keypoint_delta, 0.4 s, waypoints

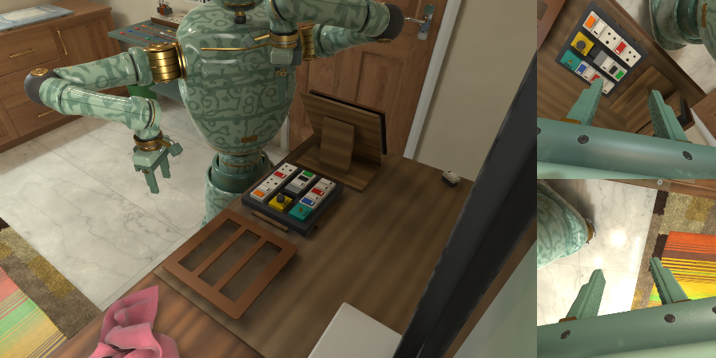R -301 629 753, 1 100 0, -25 0 -97, 57. L 34 417 860, 0 100 0, 14 0 99, 57. Base. Camera 740, -1 64 77, 100 1 0

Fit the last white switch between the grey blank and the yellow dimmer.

R500500500 L500500500 B520466635
